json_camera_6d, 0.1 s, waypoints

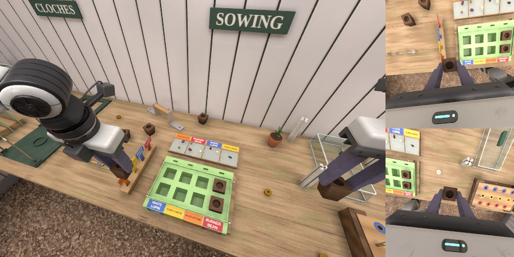R 329 120 341, 0 69 72, 97 18 -18, 43. L -198 99 412, 2 59 81, 97 18 -16, 43. Base. Head 0 46. Camera 561, 0 -70 -72
{"right": {"position": [0.329, 0.120, 0.341], "rotation": [0.258, -0.698, 0.668, 0.966, 0.183, -0.181], "gripper": 0.043}, "left": {"position": [-0.198, 0.099, 0.412], "rotation": [0.237, -0.791, 0.565, 0.971, 0.179, -0.157], "gripper": 0.043}, "base": [0.000, 0.000, 0.000], "head": [-0.001, 0.802]}

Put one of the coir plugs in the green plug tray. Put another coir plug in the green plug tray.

{"right": {"position": [0.330, 0.120, 0.341], "rotation": [0.264, -0.700, 0.664, 0.965, 0.191, -0.182], "gripper": 0.039}, "left": {"position": [-0.124, 0.088, 0.454], "rotation": [0.257, -0.837, 0.482, 0.964, 0.190, -0.184], "gripper": 0.038}, "base": [0.000, 0.000, 0.000], "head": [-0.003, 0.796]}
